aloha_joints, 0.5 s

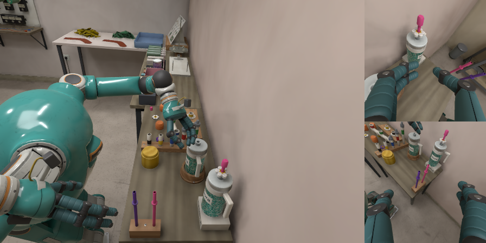R joints -28 59 122 142 -46 92 -97, 202 -361 305, 70 26 -67, 53 -81 25, 126, tips 0 -75 146, 12 74 147, -12 74 147. L joints 106 33 -44 103 -104 72 -56, 478 -164 263, 24 -72 -65, -86 -46 20, 28, tips 0 24 145, 12 -21 146, -12 -22 146. Torso joints 401. Base. Camera 293 -660 718, 26 78 -57, 96 -25 9
[1.853, 0.569, -0.769, 1.796, -1.815, 1.257, -0.976, 0.22, 0.000, 0.024, 0.145, 0.012, -0.021, 0.146, -0.012, -0.022, 0.146, -0.492, 1.031, 2.124, 2.480, -0.810, 1.605, -1.686, 1.00, 0.000, -0.075, 0.146, 0.012, 0.074, 0.147, -0.012, 0.074, 0.147, 0.401, 0.000, 0.000, 0.000]

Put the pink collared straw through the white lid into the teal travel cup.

[1.664, 0.505, -0.735, 1.904, -1.889, 0.982, -1.194, 0.21, 0.000, 0.022, 0.146, 0.012, -0.021, 0.147, -0.012, -0.021, 0.147, -0.492, 1.030, 2.121, 2.481, -0.811, 1.605, -1.687, 1.00, 0.000, -0.075, 0.146, 0.012, 0.074, 0.147, -0.012, 0.074, 0.147, 0.402, 0.000, 0.000, 0.000]
